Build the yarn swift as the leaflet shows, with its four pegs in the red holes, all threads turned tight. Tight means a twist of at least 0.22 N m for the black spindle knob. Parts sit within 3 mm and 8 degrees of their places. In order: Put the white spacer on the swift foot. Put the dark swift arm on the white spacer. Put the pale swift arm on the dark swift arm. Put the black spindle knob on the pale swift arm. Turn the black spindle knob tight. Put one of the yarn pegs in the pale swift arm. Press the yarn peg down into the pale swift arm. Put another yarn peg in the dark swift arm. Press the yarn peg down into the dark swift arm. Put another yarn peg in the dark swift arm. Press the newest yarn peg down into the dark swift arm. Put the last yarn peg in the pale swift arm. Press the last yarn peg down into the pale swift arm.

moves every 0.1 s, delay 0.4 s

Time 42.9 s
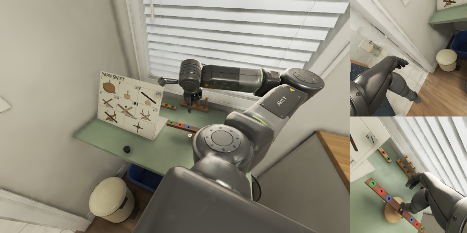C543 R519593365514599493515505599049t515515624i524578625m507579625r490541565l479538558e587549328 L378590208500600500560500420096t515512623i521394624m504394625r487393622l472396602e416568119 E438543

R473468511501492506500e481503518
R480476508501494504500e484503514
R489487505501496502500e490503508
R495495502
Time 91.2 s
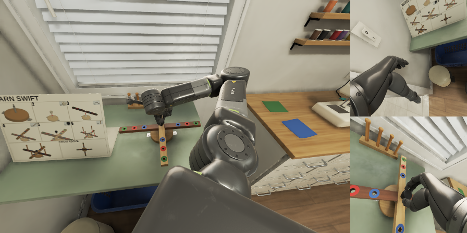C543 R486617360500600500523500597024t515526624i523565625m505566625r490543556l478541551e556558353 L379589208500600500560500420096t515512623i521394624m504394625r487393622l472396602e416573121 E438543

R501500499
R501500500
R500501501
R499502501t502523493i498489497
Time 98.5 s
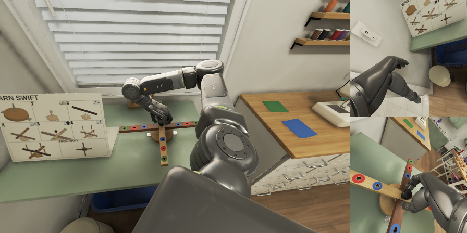C543 R487618360500600500600500508042t515518624i524576625m506575625r490541566l479539559e535555359 L379589207501600500560500420096t515512623i521394624m504394625r487393622l472396602e416574121 E438543

R500499500501441500500
R500499500501441500500
R500499500500441500500e564514467
R500499500500442500500
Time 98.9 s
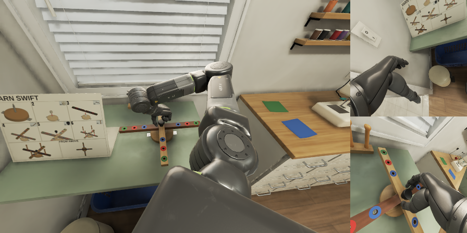C543 R486619360500600499564501577042t515518624i524576625m506575625r490541566l479539559e543555358 L379589208501600500560500420096t515512623i521394624m504394625r487393622l472396602e416574121 E438543

R500500500500443501500e557515458
R500499501501456501500
R500499502501477501500
R499499501500493501500
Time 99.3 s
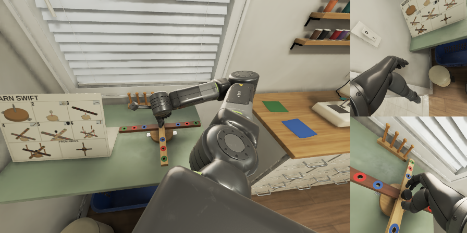C543 R486619360501600499489501599042t515518624i524576625m506575625r490541566l479539559e563559350 L379589208501600500560500420096t515512623i521394624m504394625r487393622l472396602e416574121 E438543

hold
hold
hold
hold
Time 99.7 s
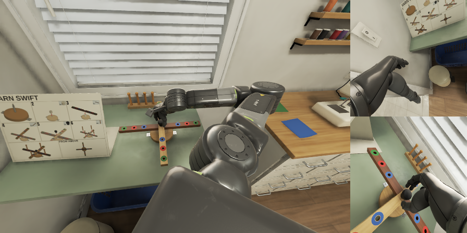C543 R486618360500600501443499582042t515518624i524576625m506575625r490541566l479539559e579563338 L379589208500600500560500420096t515512623i521394624m504394625r487393622l472396602e415574121 E438543

hold
R499501500
hold
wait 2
R499499501500503500500t500503500i500497500m501497500
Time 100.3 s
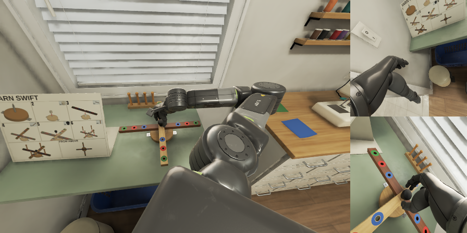C543 R486618360500600500443499582042t515518624i524576625m506575625r490541566l479539559e580563337 L379589208500600500560500420096t515512623i521394624m504394625r487393622l472396602e416574121 E438543

R499499501500507500500t500509500i500491500m501491500
R499499500500513500500t500504500i500498500m500498500
R500500500499521499500t501516497i499492499m499493498r500500498l500500499
R499500500499535499500t500499500i500496500m500496500r500500501l500500501
R498500500500548500500t501508498i499495499m500495499r499500500l500500499
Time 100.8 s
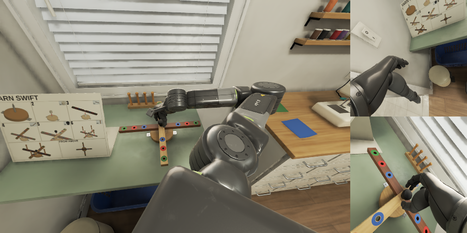C543 R486619360500600500443500582042t515518624i524575625m506575625r490541566l479539559e579563337 L379589208500600500560500420096t515512623i521394624m504394625r487393622l472396602e416574121 E438543

R498500500500557500500t503522493i499490497m500490496r500500498l500500498
R499500500500558499500t505536486i498484495m499484493
R499499500500559499500t505536485i498484495m499484493r500500497l501501497e439487526
R499499501500558499500t506537484i497482494m499483493r500500497
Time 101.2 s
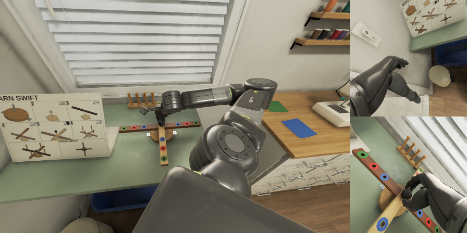C543 R486619360500600499469501595028t515526624i524568625m506568625r490540565l479539559e573561343 L379589208500600500560500420096t515512623i521394624m504394625r487393622l472396602e415574121 E438543

R500499501500559499500t506536485m500482493l501501498
R500499501500559499500t506534486m500483494r500500497l500500498e464494508
R500499500500558499500t505531488i498484495m500485494l500500498
R500499500500559500500t505527490i498486496m500487495r500501497l500500498
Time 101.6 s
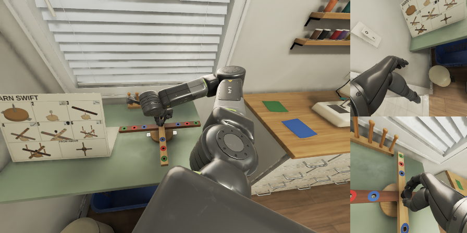C543 R487619360499600500544501590024t514527624i524567625m506567624r490540563l479539557e550557356 L379589208500600500560500420096t515512623i521394624m504394625r487393622l472396602e416574121 E438543

R500500500499559500500t504524492i498488497m500488496l500501498
R500500500499558500500t504521493i498489497m500490496r500501498l500501498e500501500
R500499500500558500500t503520494i499490497
R500500500500558500500t503518495m500491497r499501499l500501499
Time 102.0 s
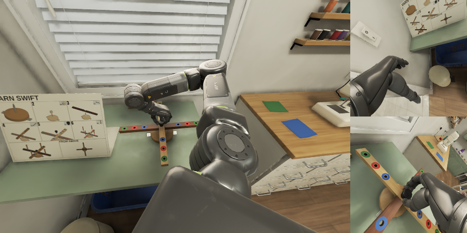C543 R487619360500600501594500533024t514527624i524567625m506567625r490540560l479540554e536554359 L379589208501600500560500420096t515512623i521394624m504394625r487393622l472396602e416574121 E438543

R500500500500558500500r499501499
R501499500500558501500t502520494m499490496
R500499500501558500500t503525492i498488497m499488496r500501499
R500499500500558500500t503528490i497486496m499487495
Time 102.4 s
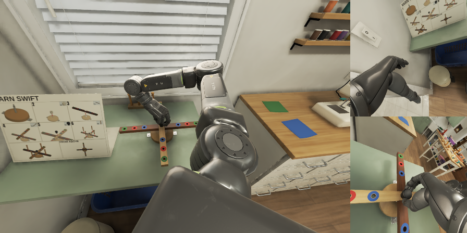C543 R486619360500600500590500456025t515527624i524567625m506567625r490541557l478541552e535556359 L379590208500600500560500420096t515512623i521394624m504394625r487393622l472396602e416574121 E438543

R500499499500558500500t504529490
R500499499500558501500t503528490
R500499499500558500500e548508478
R500499499500558500500t503526491m500488495 Le499502501
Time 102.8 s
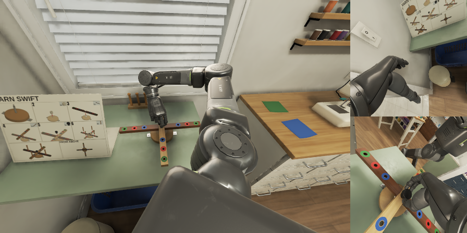C543 R486619360500600500533500405025t515527624i524567625m506567625r490542556l478542551e544557357 L379590208501600500560500420096t515512623i521394624m504394625r487393622l472396602e416574121 E438543

R499499499500557500500t503525491i499487496m500489495e546511471 Le500501500
R499499499501557500500t503524492i499488497m500489496
R499500499501556501500t503523493
R499499499500553501500t502522493i498489497m500490496
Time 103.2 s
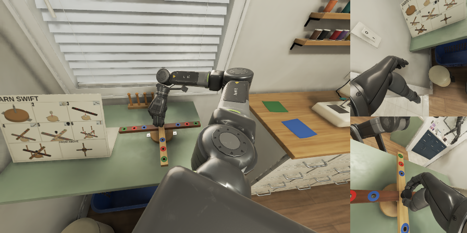C543 R486619360500600500456500410025t515527624i523567625m505566625r490543556l478542551e561558351 L379589207500600500560500420096t515512623i521394624m504394625r487393622l472396602e416574121 E438543

R498499499500536501500t502521493m500490496
R498499499500517500500t503520494i498490497m500491496
R498499500500504500500
Rt504522493m500490496
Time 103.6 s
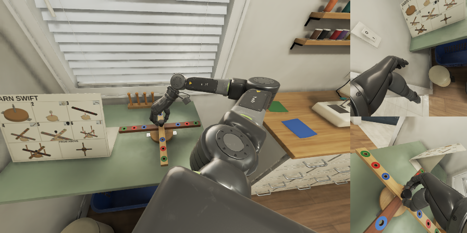C543 R486619360501600500406501467025t515527624i524567625m505566625r490543556l478542551e577561339 L379589208500600500560500420096t515512623i521394624m504394625r487393622l472396602e416574121 E438543

hold
R498499500500498500500t502514496i499494498m500494498
R498499500500495500500t500502500i500499500m500499500
R498500500500486500500t500499500i500501500m500501500
